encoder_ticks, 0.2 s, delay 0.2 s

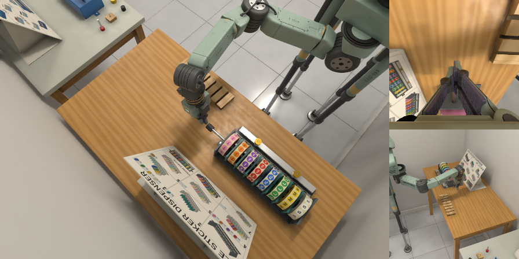R joints 69 102 -84 81 -68 95 105, 737 -221 75, 0 19 -98, -100 0 0, 0. Torso joints 585. Base. Camera 979 15 904, -22 -26 -94, -70 72 -3
2835,3205,1096,2971,1269,3134,3239,0,585,0,0,2048

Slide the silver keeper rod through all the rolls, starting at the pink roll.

2819,3210,1097,3012,1277,3117,3293,0,585,0,0,2048
